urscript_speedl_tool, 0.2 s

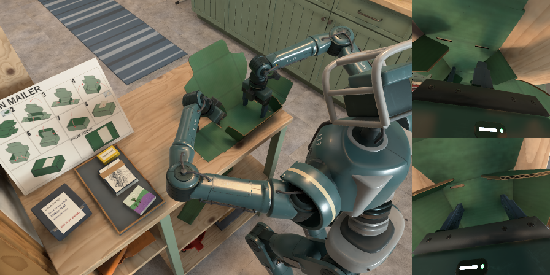R 175 896 880, 0 100 0, 67 0 -74, 84. L 42 870 818, 45 78 43, -66 -3 75, 0. Base. Camera 1761, -1 77 63, 100 2 0

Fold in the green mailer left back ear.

speedl(in_tool([0.000, 0.000, 0.000, 0.00, 0.00, 0.00]), a=5) # right
rq_move(61) # right
speedl(in_tool([0.112, -0.100, -0.168, 0.05, 0.38, -0.02]), a=5) # left
rq_move(255) # left
set_base([0.000, 0.000, 0.00])
